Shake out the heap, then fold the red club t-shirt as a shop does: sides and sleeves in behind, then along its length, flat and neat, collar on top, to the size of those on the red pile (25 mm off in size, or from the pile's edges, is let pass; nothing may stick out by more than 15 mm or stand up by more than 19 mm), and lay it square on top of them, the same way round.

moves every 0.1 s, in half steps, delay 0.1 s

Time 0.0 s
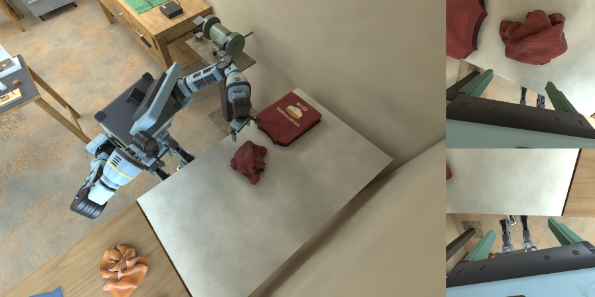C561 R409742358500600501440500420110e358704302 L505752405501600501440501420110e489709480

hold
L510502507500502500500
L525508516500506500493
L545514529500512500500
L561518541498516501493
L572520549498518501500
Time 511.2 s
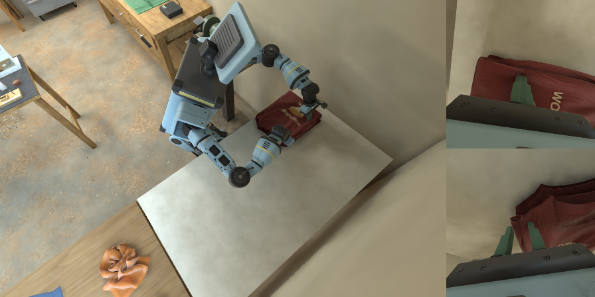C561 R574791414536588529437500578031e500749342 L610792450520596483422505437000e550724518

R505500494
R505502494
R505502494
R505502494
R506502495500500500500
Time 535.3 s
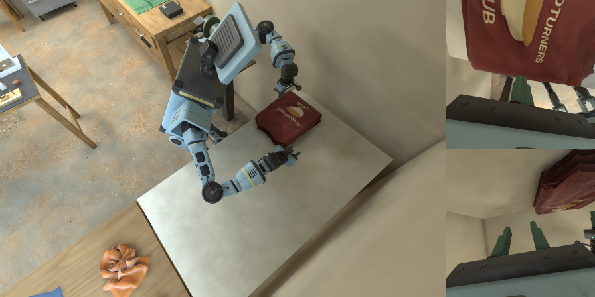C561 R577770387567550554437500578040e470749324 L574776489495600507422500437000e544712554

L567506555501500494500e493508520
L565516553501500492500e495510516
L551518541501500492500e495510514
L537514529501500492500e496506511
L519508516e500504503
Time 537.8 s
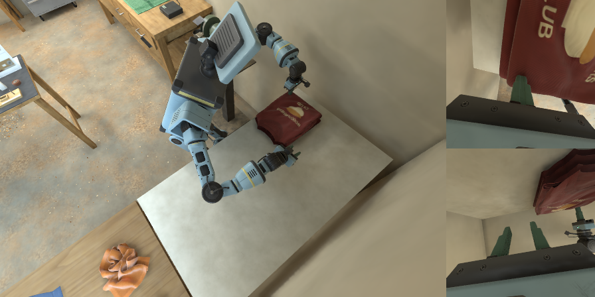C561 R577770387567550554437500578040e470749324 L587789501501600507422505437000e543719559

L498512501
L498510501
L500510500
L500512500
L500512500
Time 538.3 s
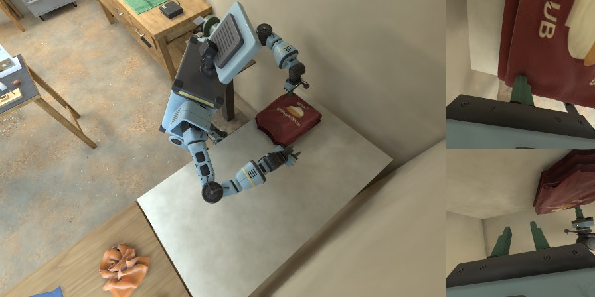C561 R577770387567550554437500578040e470749324 L587792501501600507422505437000e543720558

L498512501
L498514501
L500500500
hold
hold
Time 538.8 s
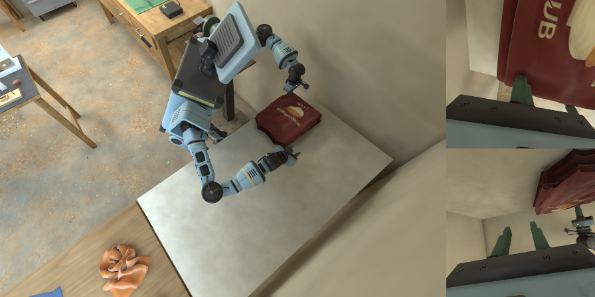C561 R577770387567550554437500578040e470749324 L587792501501600507422505437000e543721558

hold
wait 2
L501502504
L502502506
L503502508
L505502506
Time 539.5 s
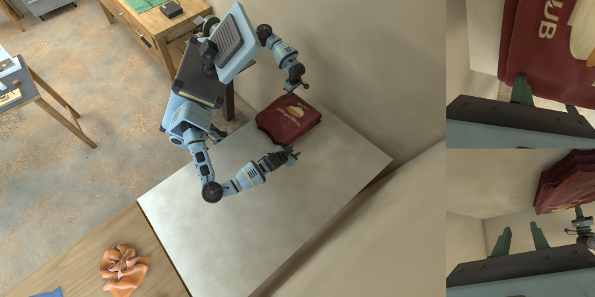C561 R577770387567550554437500578040e470749324 L587792501501600507422505437000e543721559

L505502506
L505504506
L504504509
L504502509500500500500
L506502508
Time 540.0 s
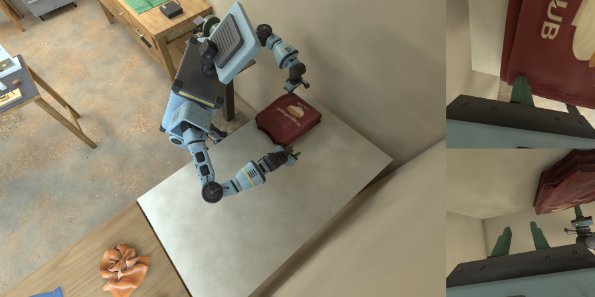C561 R577770387567550554437500578040e470749324 L589792503501600507422505437000e543721559

L505504506
L503504508
L504502509
hold
hold
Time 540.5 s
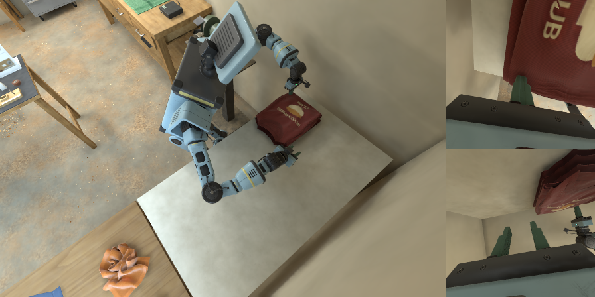C561 R577770387567550554437500578040e470749324 L589792504501600507422505437000e542721560

hold
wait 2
L504504505
L505504506
L506502508
L508502507
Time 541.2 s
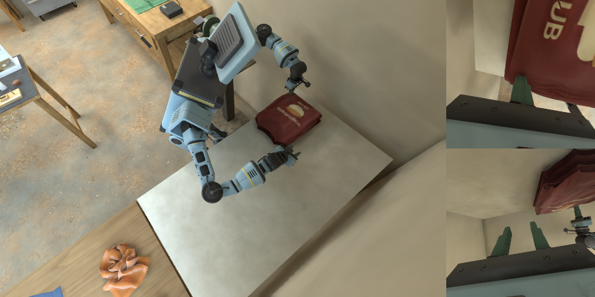C561 R577770387567550554437500578040e470749324 L590792505501600507422505437000e542721560

L506500505
L504496505
L504488505
L504484505
L501488502
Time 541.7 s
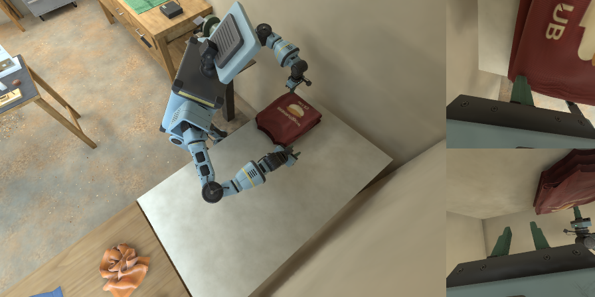C561 R577770387567550554437500578040e470749324 L591790506501600507422505437000e542720560

hold
L500498500
hold
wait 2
L499486496500500500510
L496468491501500502515
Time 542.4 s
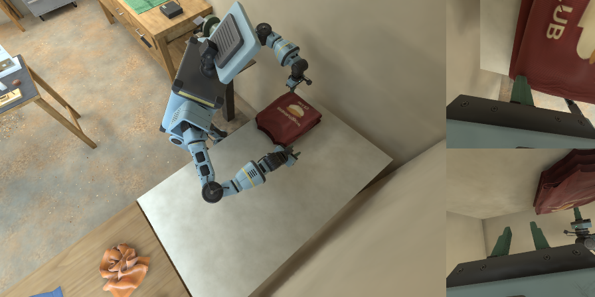C561 R577770387567550554437500578040e470749324 L591789506501600507422505437000e542720560

L491450482502500503500
L488440477504500502514e506464481
L487434472505500504500
L485434471505500504516
L485438466506500505500
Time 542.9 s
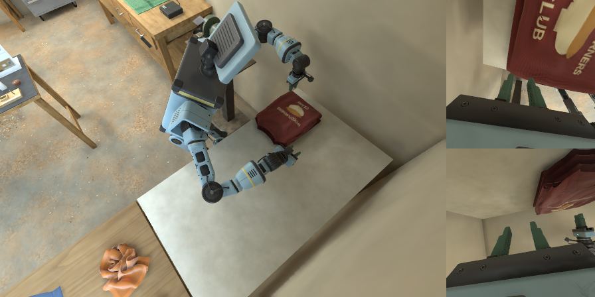C561 R577770387567550554437500578040e470749324 L588772499498599511422506437043e543711555

L483438465506500505518
L482440463506500505500
L481442462506500505518e504464459
L481442459506500505500
L480444457508500504517
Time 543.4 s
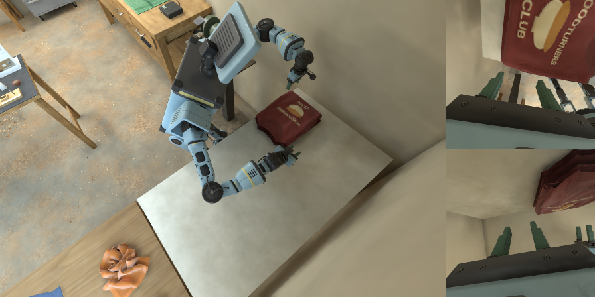C561 R577770387567551554437500578040e470749324 L584758490494598516422506437077e545703545

L479448456508498504500
L479450456506498505509e499466448
L482460463505500504500e493458455
L487472472504500502500e491462464
L495486486e493476480
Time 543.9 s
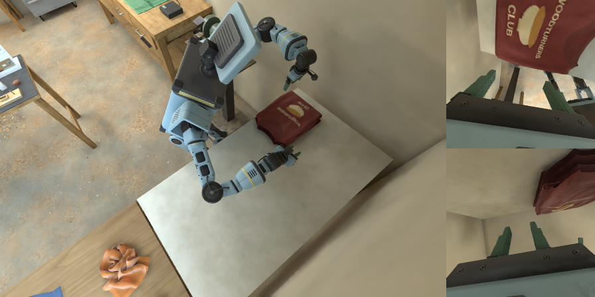C561 R577770387567550554437500578040e470748324 L579744479491597523422507437100e544693533

hold
L500500500
hold
L499500498
L498494484
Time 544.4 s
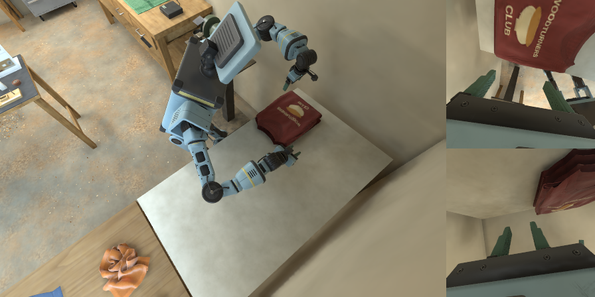C561 R577770387567550554437500578040e470749324 L578744478490597523422507437100e543692532

L496486468502500499500
L491478449504502495500
L489472433504502495500
L487468427504500495500
L489470428504500495500e485484426
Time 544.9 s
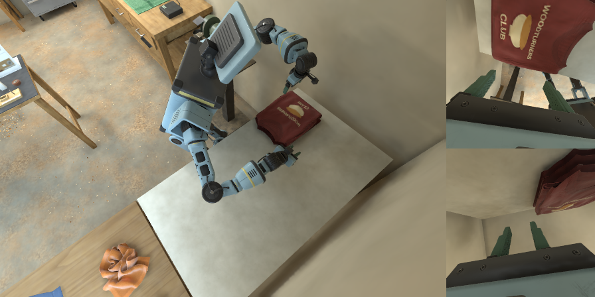C561 R577770387567550554437500578040e470749324 L576738465493597525422510438100e542690518

L489468428504502492500e481484422
L490470430504502492500e478490424
L492476443e481494434
L495482461500500497500
L497492480
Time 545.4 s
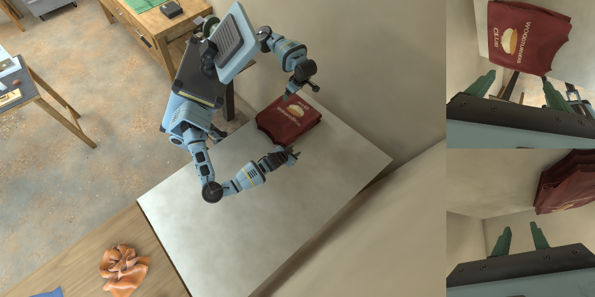C561 R577770387567550554437500578040e470748324 L573731448498596528422516439100e537687499

hold
hold
hold
R505500506498500504500 L514506509499500498495
R510502517496498508500 L532514519496502498483
R519504528494496512500 L549524531490502497500
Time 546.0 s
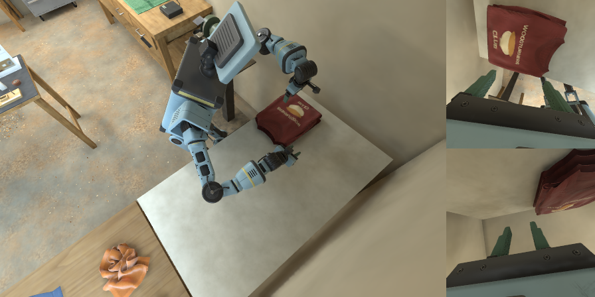C561 R578770388566552554437500578040e473749326 L575731447500596527423517439088e538688500

R525508536492496516503 L559530538486500495487
R527508542489496518500 L563536540485500494500
R527508545489496518500 L563542537487502492487
R528510547489496518500 L559546535488502494500e516522538
R532510549490496520500 L558548534486500495487
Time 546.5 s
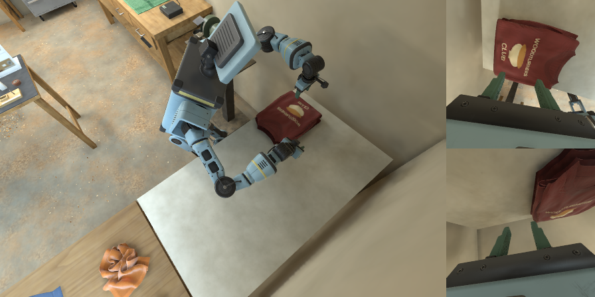C561 R585772399554566552434496575043e490750334 L591741457504599516422513438057e543694512

R531512551490496520500 L556552531485500494500
R532514556490494520500 L555558529484502492486
R533514557490494523500 L549562525484502492500
R533516557489496526500 L547564522484500492487
R531518561489496528500 L542568519484500492500e509536536
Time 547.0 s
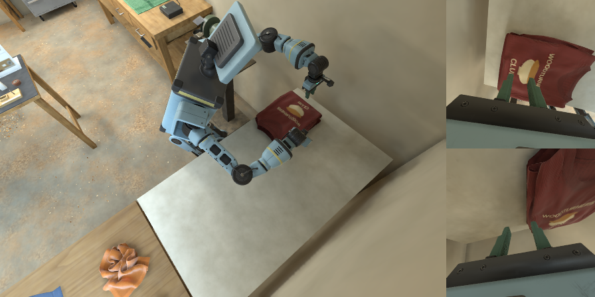C561 R594776416534582547432487572043e510746351 L607758466511599500423508437018e548704522

R530520563489494528500 L539572515484502489490e507534535
R528522564489494526500 L535572513486502491500
R526522561489496526500 L531570511486500491495
R520522550491498522500 L523562508488500494500
R515514536495498514500 L515544506492502496500
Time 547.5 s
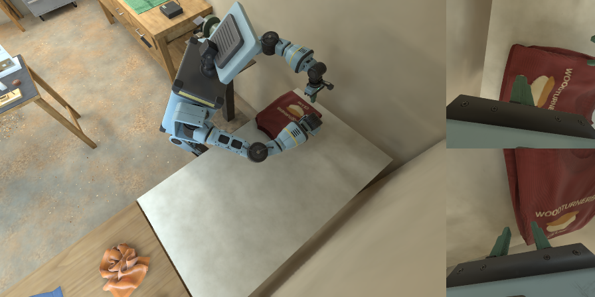C561 R601782432511591541432477570043e526740379 L615776469518598488422506437000e550715529

R508506517496500505500 L507522502
L502506499499500498500
hold
R502500499500500500500
hold
